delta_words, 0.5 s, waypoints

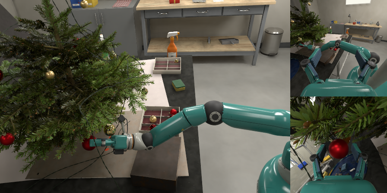R -255 628 602, -91 -32 -25, -40 62 68, 74. L 313 391 329, -28 7 96, 96 5 28, 96. Camera 1690, -4 58 81, 100 8 0

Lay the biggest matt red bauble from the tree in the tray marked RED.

R up 1 close 22 L right 1
